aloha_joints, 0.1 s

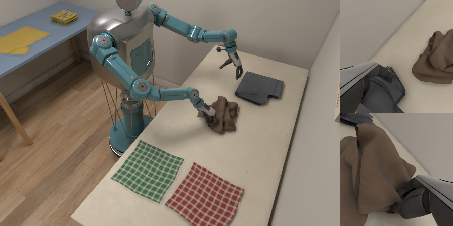R joints 67 14 -80 61 35 -50 50, 631 -72 800, 2 1 -100, 98 18 2, 2, tips 15 52 121, 21 71 124, 4 68 124. L joints 70 20 -37 67 38 -93 19, 629 217 972, -26 2 -97, -96 7 26, 96, tips 15 12 123, 21 -106 124, 4 -106 125. Torso joints 308. Base. Camera 927 -1041 1852, -35 61 -71, 87 50 0
[1.218, 0.351, -0.643, 1.171, 0.671, -1.617, 0.331, 1.00, 0.015, 0.012, 0.123, 0.021, -0.106, 0.124, 0.004, -0.106, 0.125, 1.174, 0.250, -1.392, 1.071, 0.608, -0.870, 0.876, 0.02, 0.015, 0.052, 0.121, 0.021, 0.071, 0.124, 0.004, 0.068, 0.124, 0.308, 0.000, 0.000, 0.000]

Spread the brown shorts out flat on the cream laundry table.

[1.219, 0.351, -0.643, 1.170, 0.672, -1.617, 0.331, 1.00, 0.015, 0.012, 0.123, 0.021, -0.106, 0.124, 0.004, -0.106, 0.125, 1.179, 0.254, -1.390, 1.080, 0.628, -0.890, 0.863, 0.00, 0.019, 0.073, 0.109, 0.021, 0.055, 0.121, 0.004, 0.060, 0.122, 0.308, 0.000, 0.000, 0.000]
